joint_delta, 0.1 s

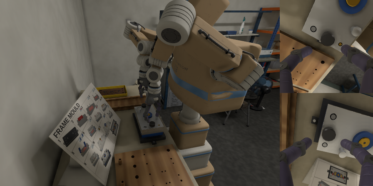R joints 111 8 -106 124 -69 9 102, 275 -102 143, 0 1 -100, -22 98 0, 50, tips 0 -34 146, 0 33 147. L joints 127 -2 -124 123 -43 13 -118, 275 93 142, 0 0 -100, -84 -54 0, 50, tips 0 34 146, 0 -33 146. Torso joints 510. Base. Camera 469 675 605, -19 -86 -47, -98 21 0

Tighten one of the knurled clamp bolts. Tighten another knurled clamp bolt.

R544559527543486552492499t500500500i500500500 L551562510540491541482501t500500500i500499500 B500500500
